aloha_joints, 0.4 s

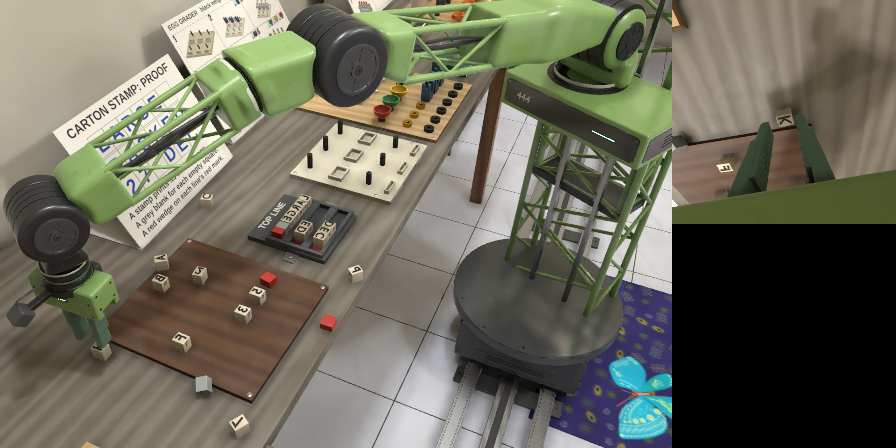R joints 2 76 33 0 71 -34, 1190 -44 864, 0 0 -100, 52 -85 0, 30. Torso joints 708. Base. Camera 1262 670 1611, -46 -61 -64, -80 60 0
[0.040, 1.326, 0.572, 0.003, 1.244, -0.587, 0.29, 0.708, 0.000, 0.000, 0.000]

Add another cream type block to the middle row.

[0.040, 1.348, 0.565, 0.003, 1.228, -0.587, 0.29, 0.708, 0.000, 0.000, 0.000]
